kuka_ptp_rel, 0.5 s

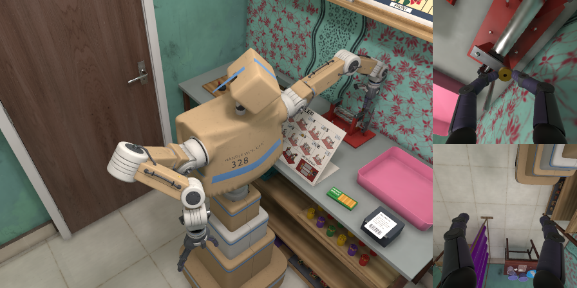R joints -13 134 16 133 -56 27 64, 274 -383 229, 0 0 -100, 0 100 0, 126, tips 0 -74 146, 0 74 147. L joints -11 115 -72 56 -8 59 38, 87 796 163, 0 -1 -100, -61 79 -1, 21, tips 0 20 145, 0 -18 145. Torso joints 505. Base. Camera 813 -694 1345, -58 43 -69, 60 80 -2

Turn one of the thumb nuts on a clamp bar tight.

L: PTP_REL {A1 -6.53, A2 0.38, A3 -6.12, A4 -0.65, A5 22.66, A6 -0.71, A7 -38.92}
L: GRIP(3.3)
L: SET_thumb({thumb_x 0.0, thumb_y -20.3, thumb_z -13.0})
L: SET_index({index_x 0.0, index_y 26.1, index_z -20.3})
